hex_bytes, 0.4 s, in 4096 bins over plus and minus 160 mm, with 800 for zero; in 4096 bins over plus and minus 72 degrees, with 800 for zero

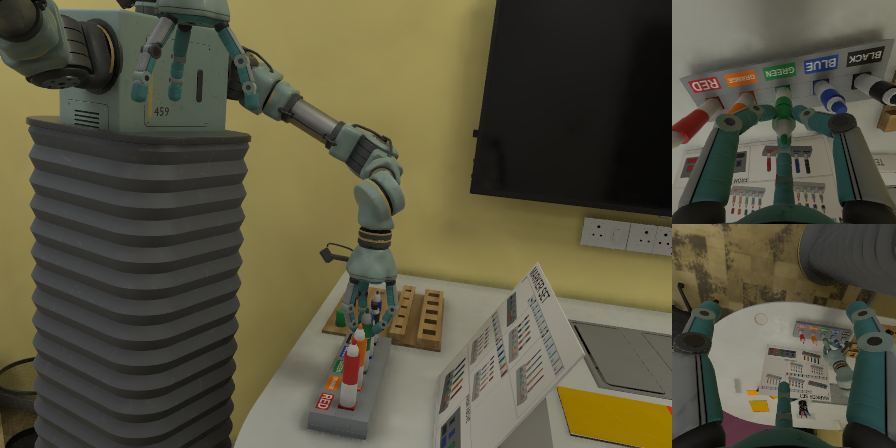R -192 17 794, 0 100 0, 52 0 85, 142, tips 0 -82 147, 71 41 147, -71 41 147. L 91 407 1022, 0 100 0, -15 0 99, 23, tips 0 19 147, 17 -10 148, -18 -10 147. Base. Camera 534, 2 21 98, 100 -9 0

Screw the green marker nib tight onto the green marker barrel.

80080080080080080000080080080080080080080080080080080A8068017FDCD0F568007767C475A8697A78AA8627A8800800800
